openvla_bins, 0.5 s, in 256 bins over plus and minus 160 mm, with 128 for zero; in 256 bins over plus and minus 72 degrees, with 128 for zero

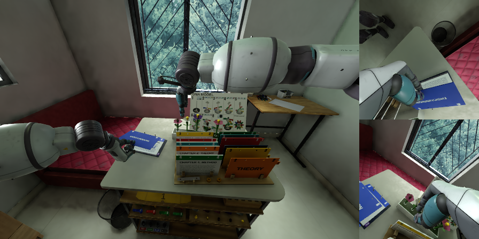R 14 -40 613, 0 85 52, 3 -52 85, 0, tips 21 43 153, 24 73 155, 9 54 93. L -252 133 647, 28 -17 94, -15 -98 -13, 0, tips 23 -51 153, 28 -66 155, 9 -56 79. Base. Head 0 32. Camera 573, 0 -85 -53

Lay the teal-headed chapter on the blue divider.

128 169 153 129 126 127 0 128 128 128 128 128 128 128 128 128 128 144 137 128 127 128 0 129 127 128 128 128 128 128 128 128 128 128 128 128 128
